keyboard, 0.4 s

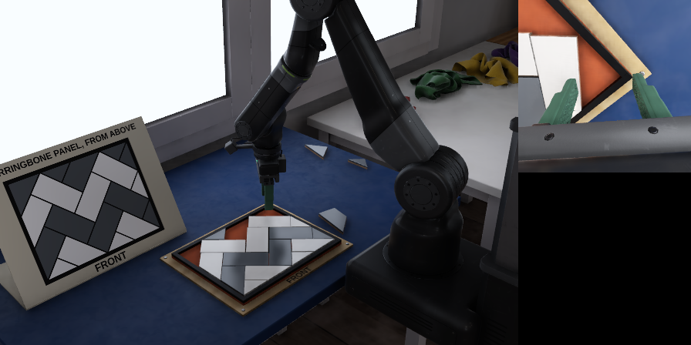R 8 848 1443, 0 100 0, -10 0 100, 61. Base. Camera 903, -1 47 88, 100 1 0

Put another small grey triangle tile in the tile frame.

> a6 r1 w104 q11
